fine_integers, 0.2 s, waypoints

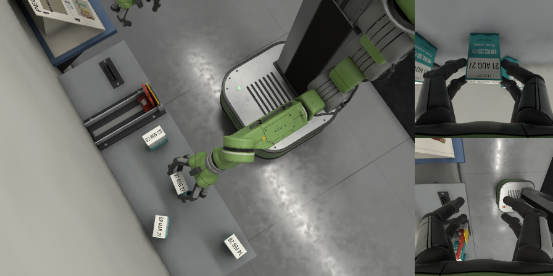R 446 -296 166, -3 0 -100, -100 0 3, 69, tips 18 -43 147, 18 43 147, -18 43 147, -18 -43 147. L 597 187 84, 65 -10 -75, 14 99 0, 58, tips 18 37 146, 18 -37 146, -18 -37 146, -18 37 146. Base. Camera 603 334 1343, -11 -17 -98, -85 52 0
44625,-29611,16594,22118,-22077,-328,6919,1845,-4251,14697,1842,4268,14661,-1842,4290,14664,-1842,-4269,14665,59724,18695,8392,1718,24206,-695,5843,1842,3702,14634,1842,-3741,14619,-1842,-3745,14625,-1842,3686,14616,0,0,0

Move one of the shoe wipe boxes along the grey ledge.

44650,-29594,16596,22112,-22070,-315,6999,1845,-4278,14698,1842,4331,14653,-1842,4327,14665,-1842,-4306,14666,59751,18690,8364,1718,24210,-691,6987,1842,4602,14634,1842,-4541,14619,-1842,-4545,14625,-1842,4586,14616,14,-15,-2
